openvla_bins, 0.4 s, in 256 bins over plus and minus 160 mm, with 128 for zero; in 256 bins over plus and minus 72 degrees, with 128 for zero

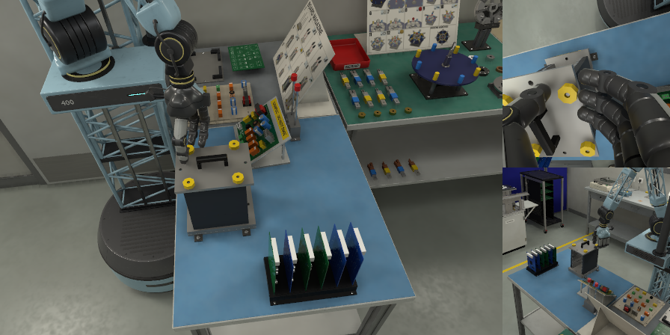R -166 -73 1010, 1 76 65, 18 -64 74, 39, tips 0 -64 176, 30 -2 168, 0 -1 170, -30 -2 169. Base. Camera 928, -4 -66 -75

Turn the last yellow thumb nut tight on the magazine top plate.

129 130 128 126 128 129 66 128 128 128 128 128 128 128 128 128 128 128 128 128 128 128
